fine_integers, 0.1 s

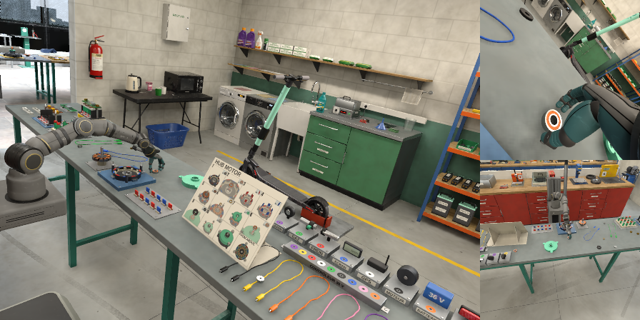R 704 77 18, 0 0 -100, 99 12 0, 48, tips 13 9 105, 18 69 105, 3 70 105. Base. Camera -276 -1400 773, 70 62 -34, 69 -70 15
70430,7656,1825,20838,23465,-48,4779,1263,918,10464,1769,6919,10545,346,6995,10511,0,0,0

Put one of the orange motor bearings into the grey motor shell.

70425,7637,1292,20837,23468,-46,4828,1288,898,10433,1767,6937,10546,349,6954,10524,-3,-2,0
